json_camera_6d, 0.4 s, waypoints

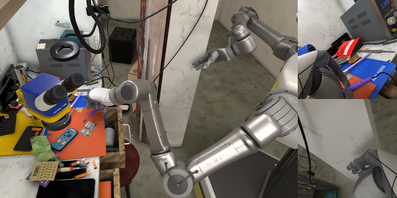R 251 -166 1117, -81 58 4, -12 -24 96, 104, tips 9 -10 133, 25 112 135, 7 113 135, -11 113 131. L -208 39 884, -34 62 71, 88 48 1, 0, tips 18 -38 122, 19 -61 123, 7 -48 68, -11 -46 61. Camera 1360, 7 -77 -64
{"right": {"position": [0.251, -0.166, 1.117], "rotation": [-0.570, -0.776, -0.270, -0.122, -0.245, 0.962], "gripper": 0.104, "thumb": [0.009, -0.010, 0.133], "index": [0.025, 0.112, 0.135], "middle": [0.007, 0.113, 0.135], "ring": [-0.011, 0.113, 0.131]}, "left": {"position": [-0.208, 0.039, 0.884], "rotation": [0.331, -0.626, 0.706, 0.879, 0.476, 0.009], "gripper": 0.000, "thumb": [0.018, -0.038, 0.122], "index": [0.019, -0.061, 0.123], "middle": [0.007, -0.048, 0.068], "ring": [-0.011, -0.046, 0.061]}}

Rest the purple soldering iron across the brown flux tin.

{"right": {"position": [0.251, -0.166, 1.117], "rotation": [-0.570, -0.776, -0.270, -0.123, -0.244, 0.962], "gripper": 0.104, "thumb": [0.009, -0.010, 0.133], "index": [0.025, 0.112, 0.135], "middle": [0.007, 0.113, 0.135], "ring": [-0.011, 0.113, 0.131]}, "left": {"position": [-0.260, -0.001, 0.890], "rotation": [0.324, -0.631, 0.705, 0.879, 0.477, 0.023], "gripper": 0.000, "thumb": [0.019, -0.048, 0.118], "index": [0.021, -0.053, 0.120], "middle": [0.007, -0.048, 0.068], "ring": [-0.011, -0.046, 0.061]}}
